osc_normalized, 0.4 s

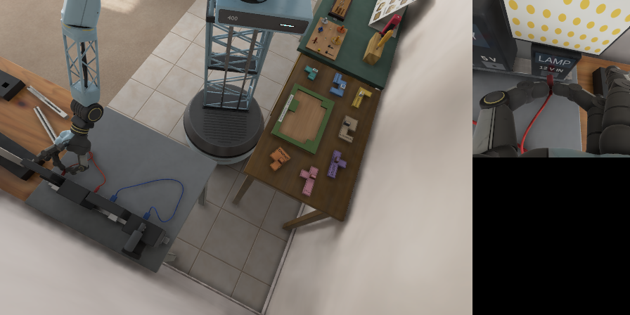R 671 -675 55, 69 -38 -61, -37 -92 16, 4, tips 0 -16 158, 30 100 175, 0 11 161, -30 94 177. Base. Camera 989 -112 1113, -37 11 -92, -3 99 13

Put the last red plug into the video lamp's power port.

[0.017, -0.008, 0.000, 0.000, 0.000, 0.000, 1.00, 0.000, 0.000, 0.000, 0.000, 0.000, 0.000, 0.000, -0.006, -0.011, 0.000, 0.000, 0.000, 0.000, 0.000, 0.000]
